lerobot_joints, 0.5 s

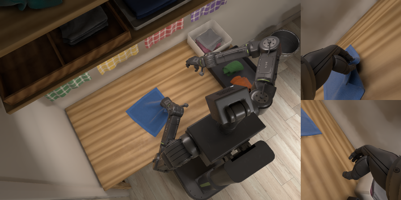R joints 86 57 -113 115 40 -42 61, 505 -182 947, 3 1 -100, 92 38 3, 41, tips 12 12 104, 18 66 105, 3 66 105, -10 67 102, -23 68 92. L joints 3 18 -44 119 -15 -80 47, 409 59 860, 7 0 -100, -100 0 -7, 3, tips 14 -35 103, 18 -51 105, 3 -51 104, -11 -46 102, -24 -47 92. Torso joints 802. Base. Camera -55 307 2288, 36 -11 -93, -51 -85 -10
{"right_j1.pos": 86.2, "right_j2.pos": 56.8, "right_j3.pos": -112.6, "right_j4.pos": 115.0, "right_j5.pos": 39.8, "right_j6.pos": -41.7, "right_j7.pos": 61.1, "right_grip.pos": 51, "right_thumb_x.pos": 12.4, "right_thumb_y.pos": 12.3, "right_thumb_z.pos": 104.4, "right_index_x.pos": 17.7, "right_index_y.pos": 66.3, "right_index_z.pos": 105.3, "right_middle_x.pos": 3.2, "right_middle_y.pos": 66.4, "right_middle_z.pos": 104.9, "right_ring_x.pos": -10.3, "right_ring_y.pos": 66.9, "right_ring_z.pos": 101.9, "right_little_x.pos": -23.2, "right_little_y.pos": 68.3, "right_little_z.pos": 91.9, "left_j1.pos": 2.8, "left_j2.pos": 17.7, "left_j3.pos": -43.6, "left_j4.pos": 119.1, "left_j5.pos": -15.1, "left_j6.pos": -80.0, "left_j7.pos": 47.5, "left_grip.pos": 4, "left_thumb_x.pos": 14.0, "left_thumb_y.pos": -35.0, "left_thumb_z.pos": 102.7, "left_index_x.pos": 17.6, "left_index_y.pos": -50.6, "left_index_z.pos": 105.3, "left_middle_x.pos": 2.9, "left_middle_y.pos": -50.5, "left_middle_z.pos": 104.4, "left_ring_x.pos": -10.7, "left_ring_y.pos": -45.7, "left_ring_z.pos": 102.3, "left_little_x.pos": -23.6, "left_little_y.pos": -47.1, "left_little_z.pos": 92.1, "t1.pos": 802.3, "forward.pos": 0.0, "left.pos": 0.0, "turn_left.pos": 0.0}

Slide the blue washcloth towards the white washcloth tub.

{"right_j1.pos": 86.1, "right_j2.pos": 56.9, "right_j3.pos": -112.7, "right_j4.pos": 114.9, "right_j5.pos": 39.8, "right_j6.pos": -41.4, "right_j7.pos": 61.0, "right_grip.pos": 51, "right_thumb_x.pos": 12.6, "right_thumb_y.pos": 12.5, "right_thumb_z.pos": 104.4, "right_index_x.pos": 17.7, "right_index_y.pos": 66.0, "right_index_z.pos": 105.3, "right_middle_x.pos": 3.2, "right_middle_y.pos": 66.4, "right_middle_z.pos": 104.9, "right_ring_x.pos": -10.2, "right_ring_y.pos": 66.6, "right_ring_z.pos": 101.9, "right_little_x.pos": -23.2, "right_little_y.pos": 68.5, "right_little_z.pos": 91.8, "left_j1.pos": 3.0, "left_j2.pos": 17.4, "left_j3.pos": -43.8, "left_j4.pos": 119.0, "left_j5.pos": -15.2, "left_j6.pos": -80.5, "left_j7.pos": 47.3, "left_grip.pos": 0, "left_thumb_x.pos": 14.5, "left_thumb_y.pos": -43.5, "left_thumb_z.pos": 99.6, "left_index_x.pos": 16.8, "left_index_y.pos": -42.6, "left_index_z.pos": 103.0, "left_middle_x.pos": 3.2, "left_middle_y.pos": -48.7, "left_middle_z.pos": 103.4, "left_ring_x.pos": -10.7, "left_ring_y.pos": -45.8, "left_ring_z.pos": 102.3, "left_little_x.pos": -23.5, "left_little_y.pos": -47.9, "left_little_z.pos": 92.1, "t1.pos": 802.3, "forward.pos": 1.1, "left.pos": -65.4, "turn_left.pos": 0.1}
